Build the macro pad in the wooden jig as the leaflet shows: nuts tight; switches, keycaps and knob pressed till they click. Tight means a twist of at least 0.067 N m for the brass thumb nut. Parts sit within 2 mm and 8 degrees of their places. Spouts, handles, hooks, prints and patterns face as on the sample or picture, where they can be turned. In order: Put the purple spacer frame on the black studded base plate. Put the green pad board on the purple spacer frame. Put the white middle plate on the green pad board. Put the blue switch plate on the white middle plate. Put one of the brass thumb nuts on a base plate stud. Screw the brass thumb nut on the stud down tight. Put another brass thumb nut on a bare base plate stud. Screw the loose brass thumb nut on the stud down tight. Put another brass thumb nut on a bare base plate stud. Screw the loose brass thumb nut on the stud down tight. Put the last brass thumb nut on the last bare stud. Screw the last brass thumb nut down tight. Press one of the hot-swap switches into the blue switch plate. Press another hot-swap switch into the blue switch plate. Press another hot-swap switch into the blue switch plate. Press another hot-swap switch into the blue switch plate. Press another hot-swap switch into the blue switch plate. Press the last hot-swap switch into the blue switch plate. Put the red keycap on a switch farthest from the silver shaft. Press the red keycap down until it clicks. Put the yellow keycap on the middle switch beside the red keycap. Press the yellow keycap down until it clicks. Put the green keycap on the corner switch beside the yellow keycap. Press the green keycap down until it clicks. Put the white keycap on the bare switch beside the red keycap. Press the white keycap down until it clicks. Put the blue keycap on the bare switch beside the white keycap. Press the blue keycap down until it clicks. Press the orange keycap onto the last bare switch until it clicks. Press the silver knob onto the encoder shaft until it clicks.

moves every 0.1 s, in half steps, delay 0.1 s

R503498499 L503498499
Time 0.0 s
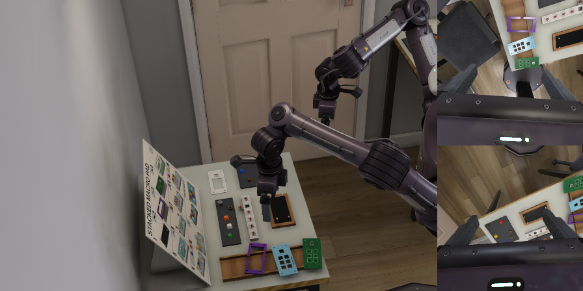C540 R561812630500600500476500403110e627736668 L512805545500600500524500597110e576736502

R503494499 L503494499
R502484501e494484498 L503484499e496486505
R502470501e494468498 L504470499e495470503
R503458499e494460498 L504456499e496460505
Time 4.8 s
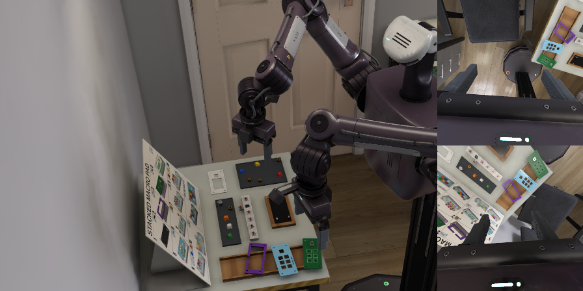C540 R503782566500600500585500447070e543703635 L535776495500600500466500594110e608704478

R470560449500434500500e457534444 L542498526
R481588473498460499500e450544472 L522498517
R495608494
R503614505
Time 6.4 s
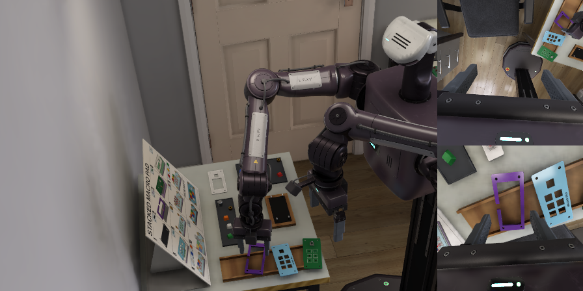C540 R497871557501600500599500484066e512757616 L543776500500600500466500594110e615705475

R501522503
R502508501
R502502501
hold
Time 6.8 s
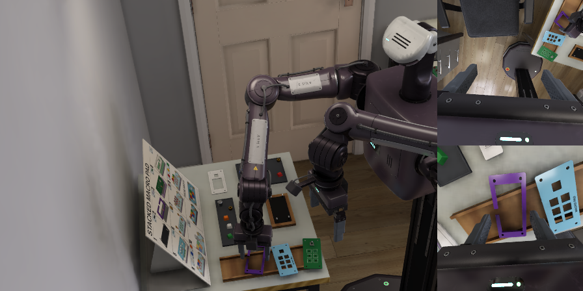C540 R497876557500600500599500484066e512761615 L543776500500600500466500594110e615705475

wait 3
R503496503 L503498503
L505498506
R503498503
L503498503
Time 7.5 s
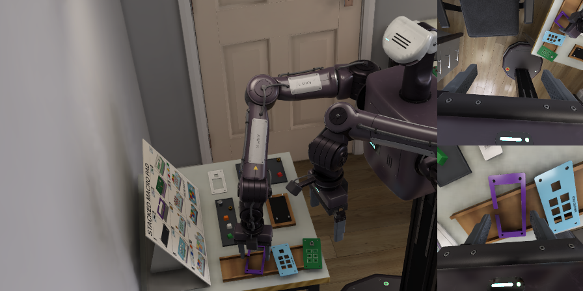C540 R498876557500600500599500484066e512761615 L543776500500600500466500594110e615705475

R501498503
hold
R501500503
R501506503
R501512503
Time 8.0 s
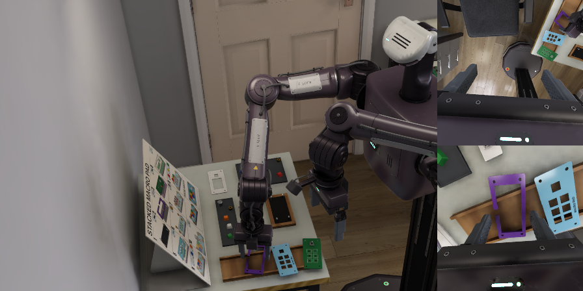C540 R498876557500600500599500484066e512761615 L543775500500600500466500594110e615705475

R501514503
R501514503
R502510501
R502504501
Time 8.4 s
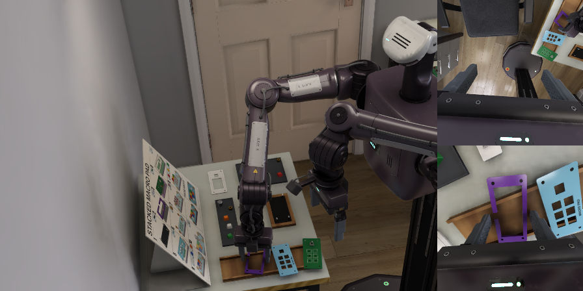C540 R498879557500600500599500484066e512763615 L543775500500600500466500594110e615705475

R501500503
R501500503500500500481
hold
hold
hold
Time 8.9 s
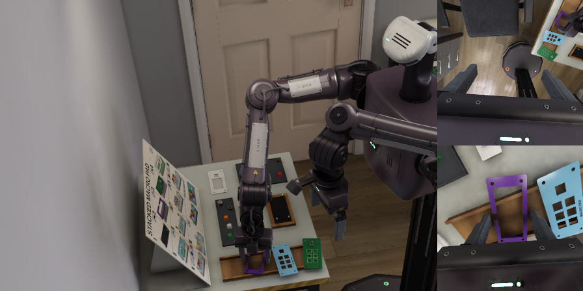C540 R498880557500600500599500484066e512764614 L543775500500600500466500594110e615705475

hold
hold
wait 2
R501480503
R505462510
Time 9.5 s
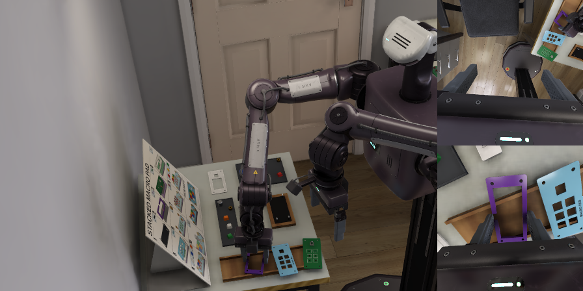C540 R498880557500600500599500484055e512764614 L543775500500600500466500594110e615705475

R516452535500496500500
R528452563500490500500e498454565
R540468591500486500500e501474590
R550490608500482500500e506498607
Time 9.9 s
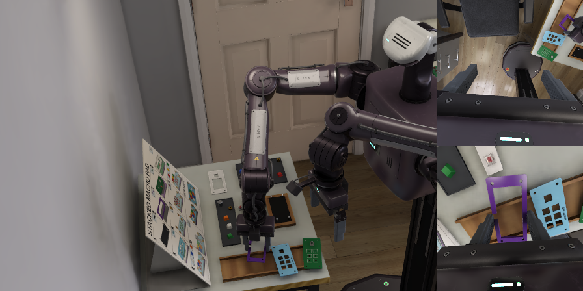C540 R501870564500600500599500487055e511756624 L543776500500600500466500594110e615705475

R552500615500480500500e516524621
R550500613500482500500e528536629
R551500611501482498500e542536625
R548502606501484498500e552528613
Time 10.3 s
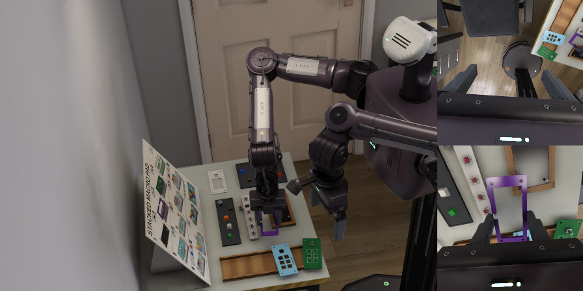C540 R511869589500600500600500501055e515759651 L543775500500600500466500594110e615705475

R540512586500486500500e549528589 Le493498502
R527518559500490500500e537518554
R516522530
R503518509502500501500
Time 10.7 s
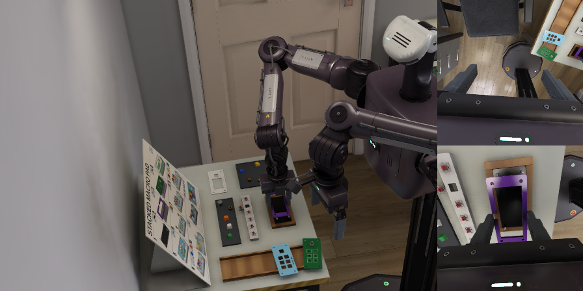C540 R520872608500600499599500512055e526765672 L543775501500600500466500594110e615706475

R500510500
hold
hold
hold
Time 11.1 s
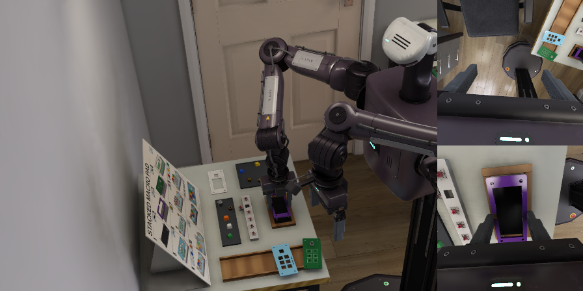C540 R520874609500600500599500512055e526766672 L543776500500600500466500594110e615706475

hold
hold
R501500498
hold
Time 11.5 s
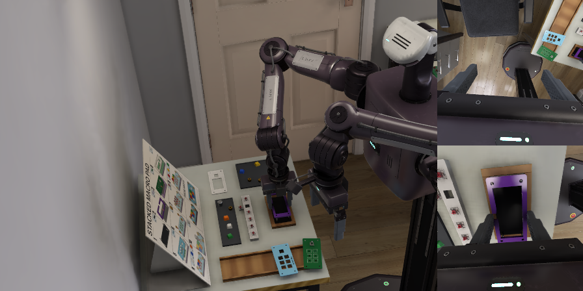C540 R520874609500600500599500512055e526766672 L543775500500600500466500594110e615706475

hold
R503498499
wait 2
R504502499
R504504499500498500500
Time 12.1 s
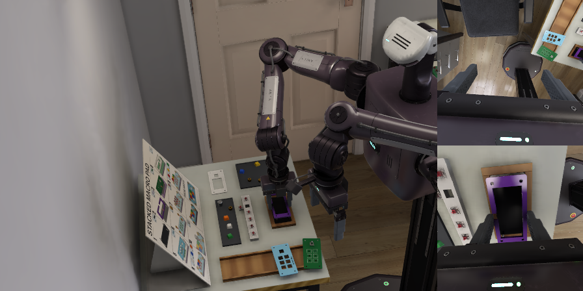C540 R520875609500600500599500512055e526766672 L543775500500600500466500594110e615706475

R502512501
R502520501
R504516501
R502510501
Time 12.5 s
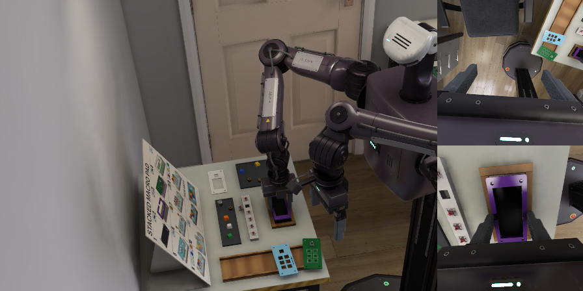C540 R521877609500600500599500513055e525767671 L543775500500600500466500594110e615706475

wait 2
R499502502
R497502503
hold
R499500502
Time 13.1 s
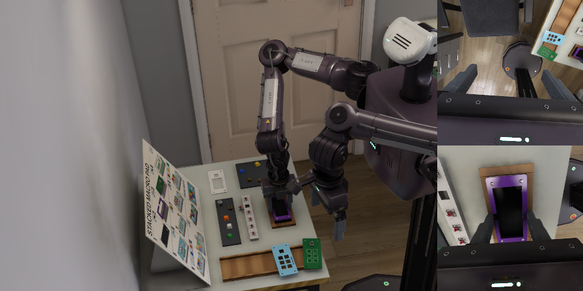C540 R520878609500600500599500513055e525767671 L543776500500600500466500594110e615706475

R500500500499500502500
hold
hold
hold
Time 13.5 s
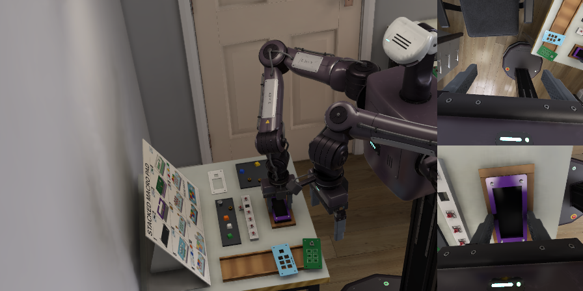C540 R520878609500600500599500513055e526768671 L543775500500600500466500594110e615706475

R503506499
R505512497500500500511
hold
hold
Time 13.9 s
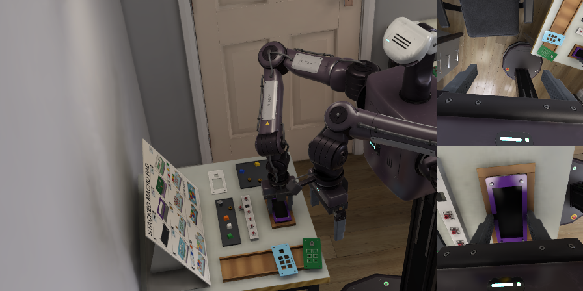C540 R520880609500600500599500513055e525768670 L543775500500600500466500594110e615706475

hold
hold
hold
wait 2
R502482501
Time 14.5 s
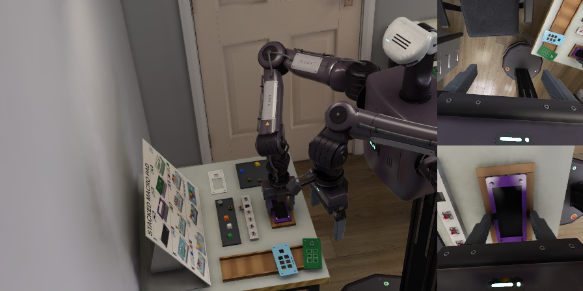C540 R521880609500600500599500513066e525768670 L543775500500600500466500594110e615706475

R504462495
R512442476500502500500
R523434453500506500500
R538456420500510500500e455486431
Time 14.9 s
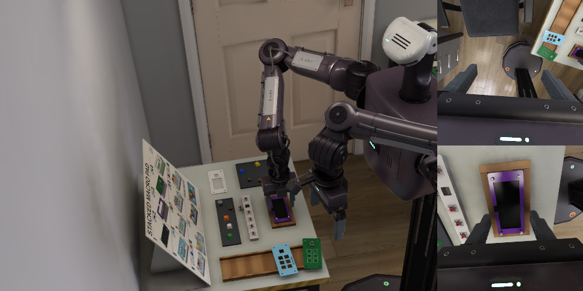C540 R521872607500600500599500512066e525766671 L543775500500600500466500594110e615706475

R548482394502512501500e437500388
R552496384502512501500e442514372
R552500384500514500500e458516369
R552502389500514500500
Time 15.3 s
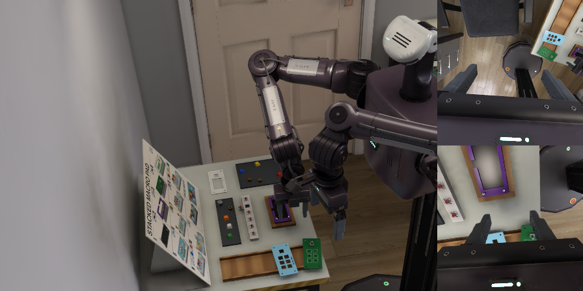C540 R531866586500600500600500504066e515766650 L543776500500600500467500594110e615705475

R552508397498512499500
R539526422498508499500
R523542453500506500500
R510538482
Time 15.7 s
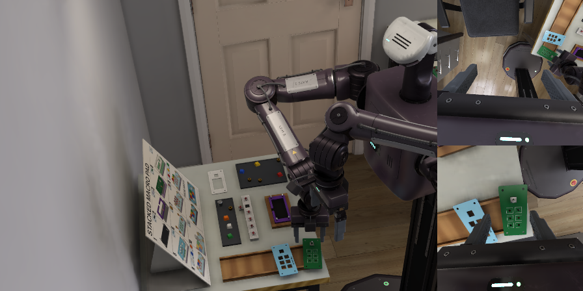C540 R541869563500600500600500495066e511771624 L543775500500600500466500594110e615705475

R503524499
R501510503
R501502503
hold
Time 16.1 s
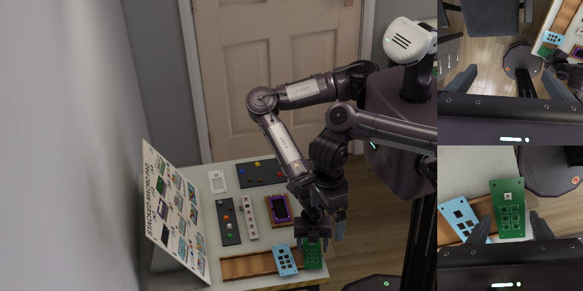C540 R542876561500600501600500493066e512776620 L543776500500600500466500594110e615705475

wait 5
R501500503
hold
hold
hold
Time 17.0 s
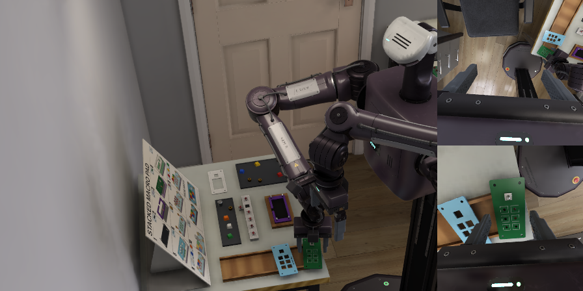C540 R542876561500600500600500493066e512776620 L543775500500600500466500594110e615705475

R501504503
R501508503
R501512503
R501514503
R501512503
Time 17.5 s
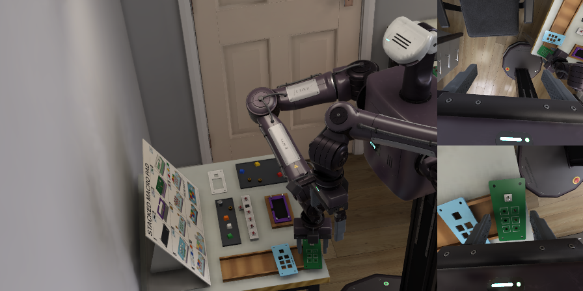C540 R542877561500600500600500493066e512777620 L543775500500600500466500594110e615705475

R501508503
hold
hold
R502500501498500499481
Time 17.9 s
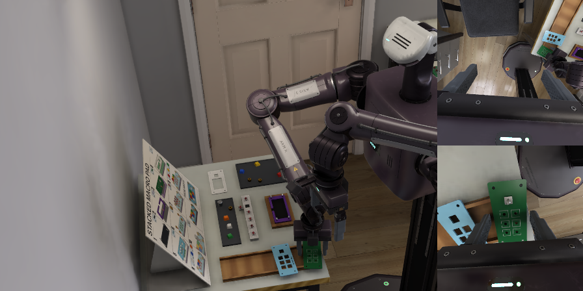C540 R542880561500600501600500493066e512778620 L543775500500600500466500594110e615705475

hold
hold
hold
hold
